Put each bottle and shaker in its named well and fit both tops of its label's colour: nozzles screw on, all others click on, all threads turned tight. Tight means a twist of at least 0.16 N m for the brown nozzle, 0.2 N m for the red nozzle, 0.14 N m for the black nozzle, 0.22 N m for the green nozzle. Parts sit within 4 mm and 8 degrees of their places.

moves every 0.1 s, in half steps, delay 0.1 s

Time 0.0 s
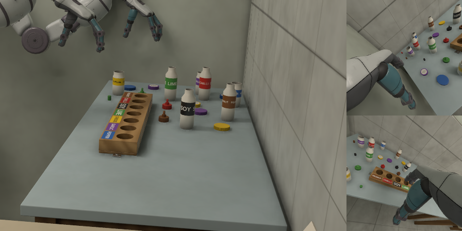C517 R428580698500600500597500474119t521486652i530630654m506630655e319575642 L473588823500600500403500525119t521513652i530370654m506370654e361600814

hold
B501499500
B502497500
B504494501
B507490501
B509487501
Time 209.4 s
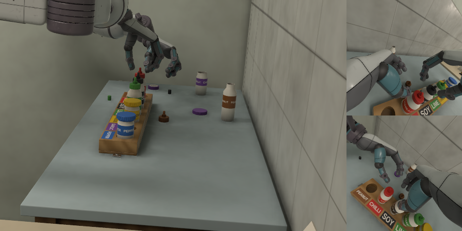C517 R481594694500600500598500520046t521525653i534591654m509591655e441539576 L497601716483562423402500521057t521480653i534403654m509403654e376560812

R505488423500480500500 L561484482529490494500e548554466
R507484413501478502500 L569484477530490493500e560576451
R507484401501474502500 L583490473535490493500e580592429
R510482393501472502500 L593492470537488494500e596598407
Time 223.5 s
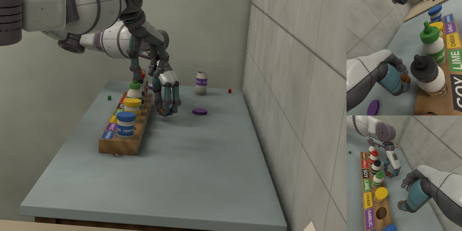C517 R487587634500600500571499570046t521525653i534591654m509591655e412537516 L503627686502600499444502583029t521467653i534418655m509418654e407588786

L489398522505514504500t501492499i499505499m500504499
L482404539504516507500t501491498
L472414555505518506500t501490498i499506499m500505499
L465432570505518506500
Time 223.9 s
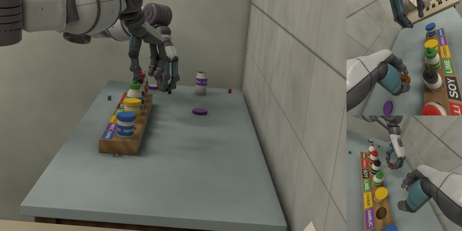C517 R487587634500600501571499570046t521525653i534591654m509591655e412537516 L500606691500600501452499588029t522467653i534419655m509418654e410578789

L459450582505518506500i499506498
L456468588505516506500
L457482586505514506500
L465492570503512505500
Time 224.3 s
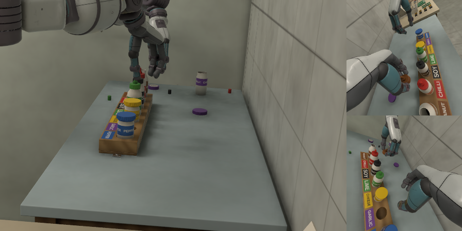C517 R487587634500600501571499570046t521525653i534591654m509591655e412537516 L492595707497600506463494593028t522467653i534419655m509418655e403567799

L471500556502510504500
L476506549504508503500
L478510545504506503500
L481518537502506504500
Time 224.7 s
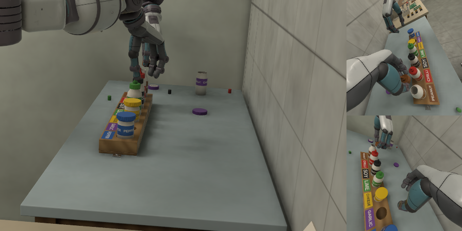C517 R487587634500600501571499570046t521525653i534591654m509591655e412537516 L484594720496600508471491595028t522467653i534419654m509418655e393559806

L485524528502506504500
L493518513
L500508504503502501500
hold
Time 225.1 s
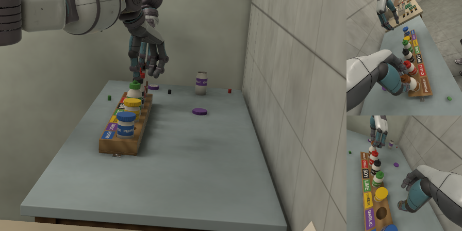C517 R487587634500600500571499570046t521525653i534591654m509591655e412537516 L481598726494599509474490596028t522467653i534419654m509418655e389555809

L500500500
hold
L499504503496500502500
L499510503495498503500
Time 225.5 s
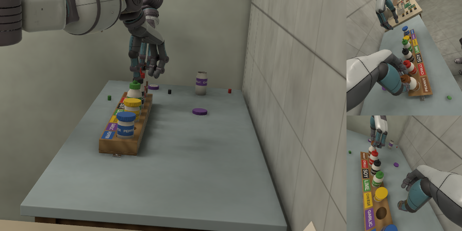C517 R487587634500600500571499570046t521525653i534591654m509591655e412537516 L481598726494599510475489596028t522467653i534419654m509418655e390555809

L498512505
L496512505497500499500
L495510503492500493500
L496508502489500488500t501492498i499504499m500504498
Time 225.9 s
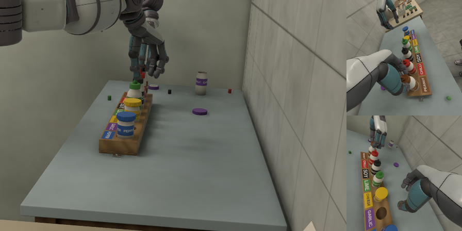C517 R487587634500600500571499570046t521525653i534591654m509591655e412537516 L481601727493600507475491596028t522467653i534419654m509418655e388554810

L496506505488500486500t500497500i500501500m500501500
L497506504489500488500t500501500i500499500m500499500
L498504501
L500504500496500497500t500501500i500499500m500499500
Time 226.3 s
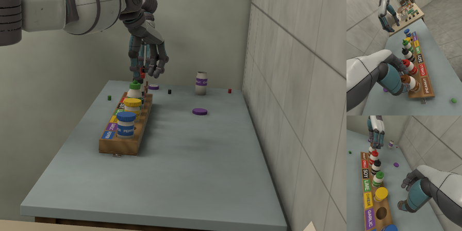C517 R487587634501600501571499570046t521525653i534591654m509591655e412537516 L480602727502600500474501597030t521468653i534418655m509418655e381546813

Li500499500m500499500
Lt500503500i500497500m500496500
L500500500t500504500i500496500m500496500
hold
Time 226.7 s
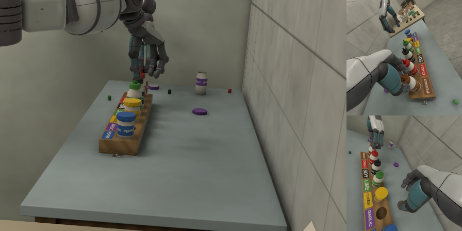C517 R487587634500600500571499570046t521525653i534591654m509591655e412537516 L480602727504600498474503597033t521470653i534417655m509416655e381544814

Lt500501500i500497500m500498500
Lt500499500i500499500m499500500
L500500500500498504500t500502500i499496500m500497500
L503498501498494510500t500506500i499494500m500494500
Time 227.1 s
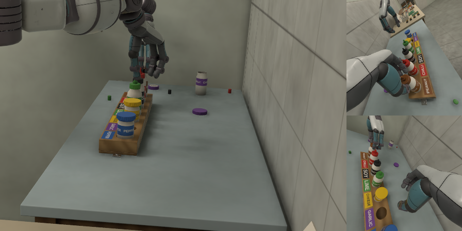C517 R487587634500600500571499570046t521525653i534591654m509591655e412537516 L480602727503600498474503597039t521472653i534413655m509413655e381544814

L503498501498492513500t500509500i500490500m500490500
L503498501497490515500t500510500i500490500m500490500
L503498501495488516500m500493500
L504498503495488516500
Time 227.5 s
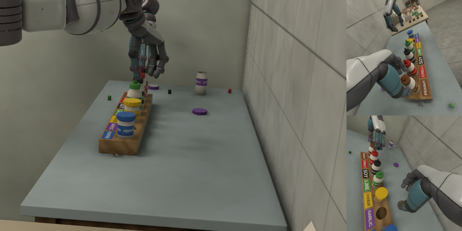C517 R487587634500600500571499570046t521525653i534591654m509591655e412537516 L480602727494600495468502595059t521481653i534402655m509402655e382548813

L502498504495488516500
L503498501493488517500
L504498503493488517500e509506495
L504498503493488517500
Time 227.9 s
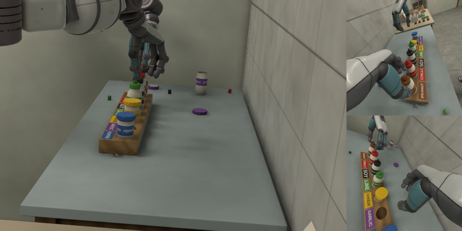C517 R487587634501600500571499570046t521525653i534591654m509591655e412537516 L480601727482598489459502591063t521484653i534400655m509400655e384551812

L504496503493488517500
Rt500501500m500499500 L501500502491488518500
R499500512500494500500i500499500 L504500503491488518500
R500500530500488500500 L505502504490488516500
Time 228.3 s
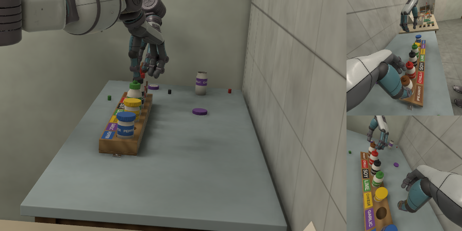C517 R487587634500600500571499570045t521525653i534591654m509591655e412537516 L481601728471594481451502587063t521484653i534400655m509400655e385553811

R498500553500478500500 L505502504490486516500
R497500572500470500500i500499500 L503504505490486516500
R496502583500466500500e546504557 L502506504490488516500
R497502590500464500500e549504564 L500508504490488516500
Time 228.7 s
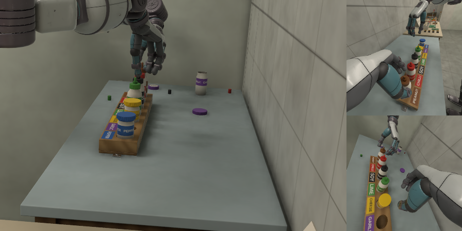C517 R486587647500600500557499582044t521526653i534590654m509590655e417539522 L481601728462588471442502582063t521484653i534400655m509400655e386554810

R496502592500462500500e549508572 L500508504490488514500
R494502593500462500500e548512574 L502508504490488514500
R494500593500462500500e545512578 L504504503489488513500
R494504591501460502500e543518583 L501510502489488513500
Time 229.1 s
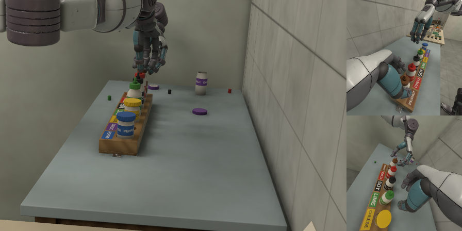C517 R485587666500600500532500595044t521526653i534590654m509590655e427540537 L481602728456581461435501576063t521484653i534400655m509400655e385555810

R496498592502460499500e539518588 L502506504489488513500
R496502592500462500500e537516593 L500508504487488514500
R496502592500462500500e535514597 L500508504487488514500
R496502592500462500500e532512601 L500510504487486514500
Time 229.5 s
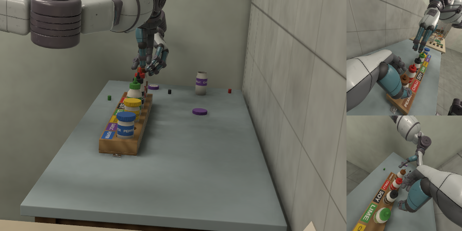C517 R483588686500600500504500600044t521526653i534590654m509590655e436543557 L481603728452572450429502570063t521484653i534400655m509400655e384556811

R494500593500462500500e528510605 L501508502487486514500
R494500593500462500500e522510611 L499510503487486514500
R494500593502462499500e520484611 L500510504484486513500
R494502593500462500500e515452612 L500510504484486513500
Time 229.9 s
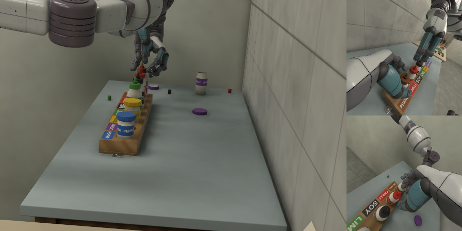C517 R482588706499600500475500597044t521526653i534590654m509590655e441546579 L481605728451562438422501563063t521484653i534400655m509400655e382556811

R496504588499464498500e510456614 L499512503484486513500
R497506581499464498500e500484613 L499510503484486513500
R497516560502470499500e498508596 L498530501487490509500
R499522537502478499500e497510563 L500558500
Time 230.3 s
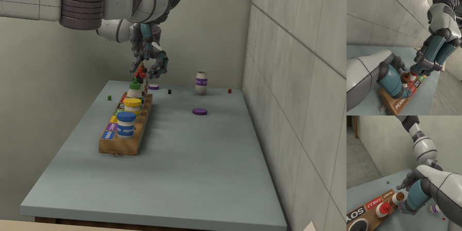C517 R480589724500600500450500586044t521526653i534590654m509590655e443539604 L481607729452549427416501555063t521484653i534400655m509400655e380557812

R502518517499488498500e495510534 L501570497498498501500
R500508504e498504514 L501560497
L500536500
hold
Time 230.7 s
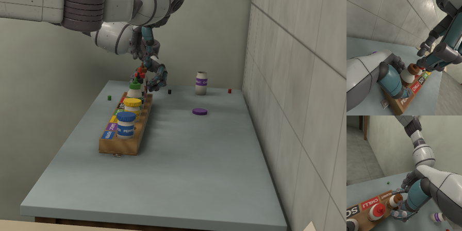C517 R480592727500600499443500582044t521526653i534590654m509590655e441541613 L481620728453547425416501554063t521484653i534400655m509400655e380565810

hold
hold
hold
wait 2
R502498499 L500500500
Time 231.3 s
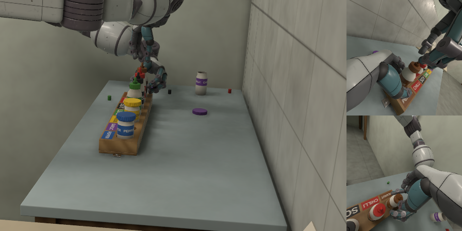C517 R480592727500600500443501582044t521526653i534590654m509590655e441541613 L481621728453548426416501554063t521484653i534400655m509400655e380566809

hold
hold
R500504500
R501516502
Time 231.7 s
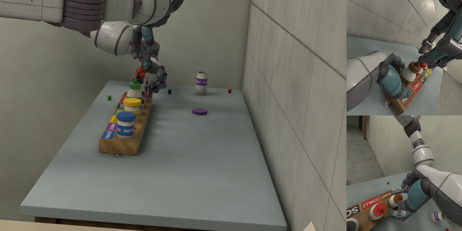C517 R480592727500600500443501582044t521526653i534590654m509590655e441541613 L481621728453548426416501554063t521484653i534400655m509400655e380566809

R499530503 L502502499501502502500
R499542503502498499500
R500548500
R502538499e498518501
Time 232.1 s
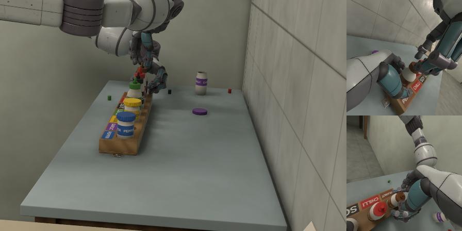C517 R480599727501600500443500582044t521526653i534590654m509590655e441544614 L481621728452547426416500554063t521484653i534400655m509400655e381567809

R500524500e500506500
R498512501
hold
hold
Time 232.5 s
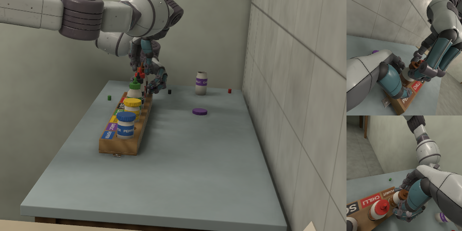C517 R480604727501600500443500582044t521526653i534590654m509590655e441547614 L481621728452547426416500554063t521484653i534400655m509400655e381567809

Rt500502500i500499500m500498500 Lt500496500i500502500m500502500
Rt500506500i500495500m500494500 Lt500492500i500505500m500506500
Rt500509500i500492500m500491500 Lt500489500i500509500m500509500
Rt500511500i500490500m500494500 Lt500488500i500510500m500511500
Rt500505500i500495500m500494500 Li500511500m500506500
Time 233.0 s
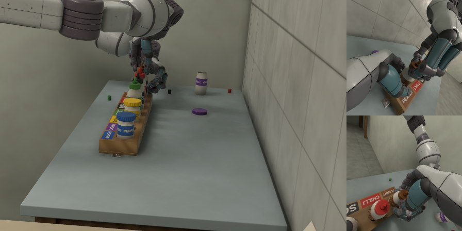C517 R480604727501600500443500582034t522530654i534585654m509585655e441547614 L481621728452548426416500554052t521477653i534405655m509405655e381567809

Rt500504499i500499500m500497499 Lt500504500i500505500m500501500
Rt501514496i499495498m499493497 Lt501497499i500502500m500504499
Rt502524492i498490496m499490495 Lt501485497i499505498m500509497
Rt503525492i498488496m499489495 Lt502473494i499510497m499512496
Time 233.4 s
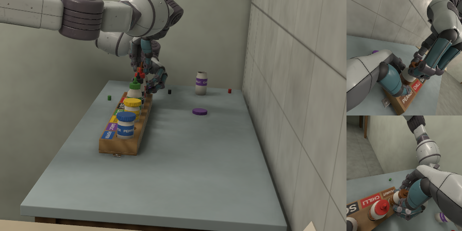C517 R480604727501600500443500582029t521533654i534583655m509581655e441547614 L481621728452547426416500554046t521476654i534412655m509409655e381567809

Rt503526491i498486496m500487495 Lt502471493i499511497m499513496
Rt503526492 Li499512498m499514496
Lt503472493
Rt503523493i498487497m499488496
Rt502518495i498490498m499491497 Lt503473493
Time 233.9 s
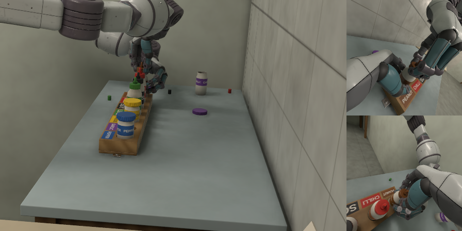C517 R480604727501600500442500582026t521535653i534582654m509580654e441547614 L481621728452548426416500554041t521473653i534413655m509411655e381567809

hold
R500498500501504502500 Lt503475494i499511497m500512496
R500500500501520502500 Li499510497
R500500500500540500500 Lt502476494
R501500497499560498500t503520495i499489497e507478431
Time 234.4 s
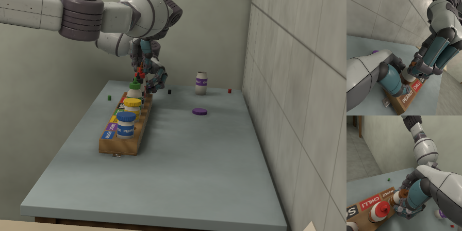C517 R480604728500600500451500587027t521534653i533582655m509581654e441547612 L481621729452547426416500554042t521473653i534413654m510411655e381567809

R499500498500572500500t503522493i499488496m500489496 Lt502475494
R499500498502574499500t503525492i498487496m500488495e504446435
R499502498502570499500t504526492i498486496 Lt503474494i498511498m499513496
R500500500502566499500e501462463
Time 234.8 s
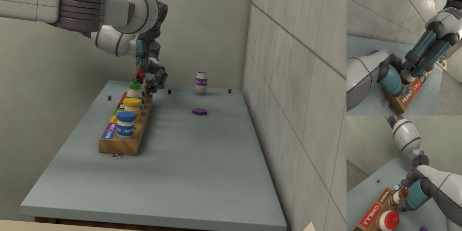C517 R480604727500600499499501600026t521534653i534582654m509580654e443540599 L481621728452548426416500554041t521473653i534412654m510410655e381567809

R498502501502564499500e500504473
R500500500500564500500e498536483
R500500500500566500500e495556491
R500502500499570498500e495560507 L500502500
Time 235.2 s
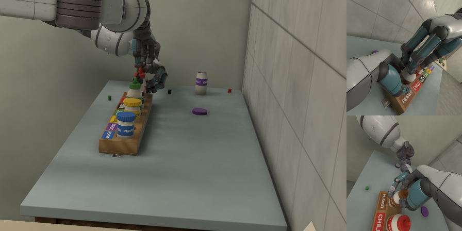C517 R480604727499600500545501589026t521534653i534582654m509580654e443538593 L481621728452548426416500555041t521473653i533412654m509411655e381567809

R501500502499576498500 Lt502476494
R499500503499582498500
R501500502498588496500
R501500502496594497500e500496577
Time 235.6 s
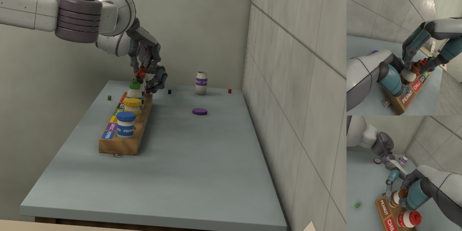C517 R480604727499600501586500551026t521534653i534582654m509580654e442547597 L481621728452547426416500555042t521473653i533412654m509411655e381567809

R500500500497598499500
R500500500497598499500t503520494i498490497m499491497e491504599
R500500500496580497500t501507498i499496499m500497499
R500498500495558498500t500499500i500501500m500501500
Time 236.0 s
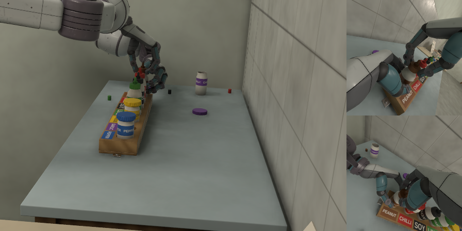C517 R480604727499600501599501485027t521534653i534582654m509580654e441548613 L481621728452547426416500555041t522473653i533412655m509411655e381567809

R500498500496532500500
R500498500497512499500i500501500m500501500
Rt501500500i500501500m500501500
Rt500498500i500503500m500503500
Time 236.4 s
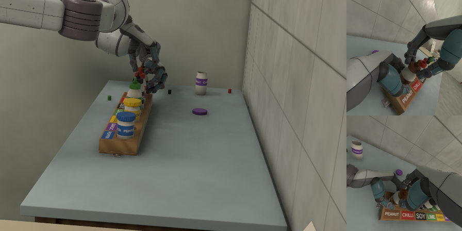C517 R480604727500600500594500465031t521531653i534583654m509582654e439549622 L481621728452547426416500555041t522473653i533412655m509411655e381567809

Rt501495500i500507500m500507500
Rt500494500i500506500
Rt500496500i500503500
Rt500499500
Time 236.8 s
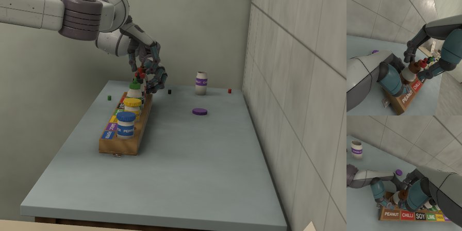C517 R480604727500600500594500466042t521526653i534589654m509588654e439549622 L481621728452547426416500554041t522473653i533412655m509411655e381567809

R502500499500488500500
R502500499500470500500e507488467
R502498499500444500500
R502496499501418502500e512486415
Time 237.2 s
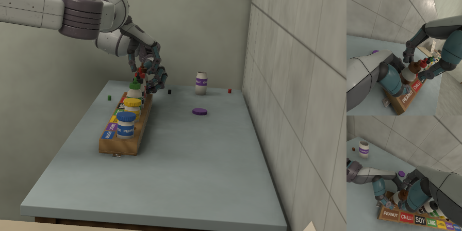C517 R481604727500600499597500475042t521526653i534589654m509589654e440548619 L481621728452547426416500554041t522473653i533412655m509411655e381567809

R499498498501404502500
R499496498503398501500e506496407 Lt500476494
R500498500504402503500
R502496499504412503500e502484438
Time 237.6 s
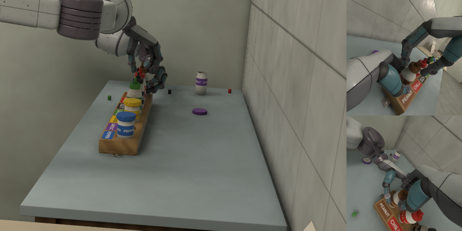C517 R481603727501600498588500548042t521526653i534589654m509589654e442546602 L481621728452548426416500554041t521473653i533412655m509410655e381567809

R501498502504420503500
R501496502504426503500e499498471
R500502500504430503500
R502502499503432501500
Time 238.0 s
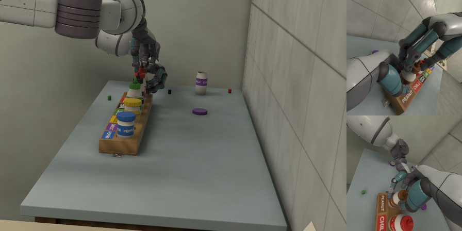C517 R481603727500600499548501588042t521526653i534589654m509589654e442544594 L481621728452548426416500554041t521473653i533412655m509410655e381567809

R500502500501430502500e498522514
R499502503501430502500
R499500503501430502500
R498504501499424503500e495530564
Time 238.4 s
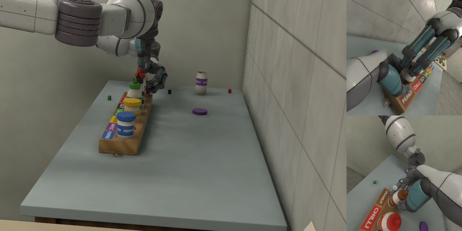C517 R481603727501600499499501600042t521526653i534589654m509589654e442548596 L481621728452548426416500554041t521473653i533412655m509410655e381567809

R500502500499418503500t500501500
R499502503499424503500t500505500i499497500m500497500e493494585
R499502503498438501500t500508500i500493500m500493500e495472577
R498500501498460501500t500510500i500490500m500490500
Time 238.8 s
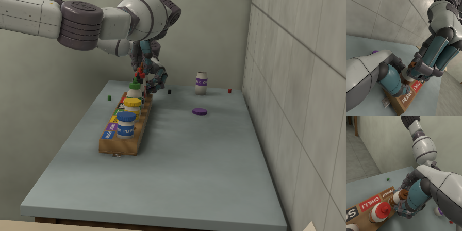C517 R480604727500600500446500584039t521529653i534588654m509588654e440553611 L481621728452547426416500554041t521473653i533412655m509410655e381567809

Rt500503500i500496500m500497500
R499500498498496501500t501506498m500500499
R502500499t501517495i499496498m500497497
R501502502500514500500t502526492i498490497m499491496
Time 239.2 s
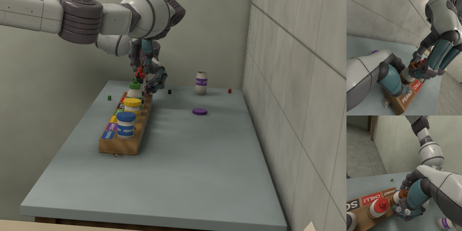C517 R480604727500600500436500577029t522533653i534583655m509583654e440550618 L481621728452548426416500554041t520473653i533412654m509410655e381567809

R499500503500534500500t502523493m499490497e507496453
R499500498499554498500t503524493i498488497m499488497
R501500497500570500500m500488496e508498419
R502500499502578499500
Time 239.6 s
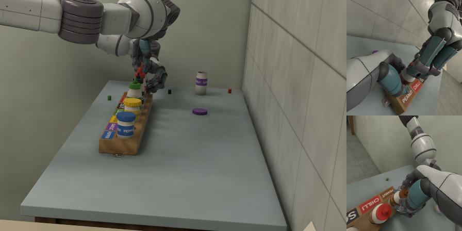C517 R480604728500600498461502592026t521536652i533582654m508582654e441549610 L481621729452547426416500554041t520473653i533413654m509411655e381567809

R500500500502576499500 Lt503476495m499512497
R500500500502570499500
R500500500502566499500e501474463
R500500500502566499500e498512479
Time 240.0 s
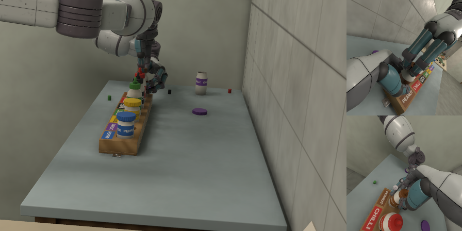C517 R481604727500600499514501599026t521535653i533582654m509582653e443544596 L481621728452547426416500554041t521473653i533412655m509410655e381567809

R500500500502568499500e494548488
R500502500500570500500e494548501
R501500502500574500500 Lt502478495
R501500502499580498500
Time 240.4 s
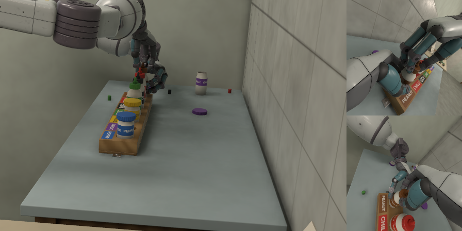C517 R480604727499600500560501580026t521535653i533582654m509582653e442550593 L481621728452547426416500555041t521473653i533412655m509410655e381567809

R501500502497588499500
R501500502497596499500e499498568
R503500501497600499500
R502500499497602499500t502523493i499489497m500490497e493504599
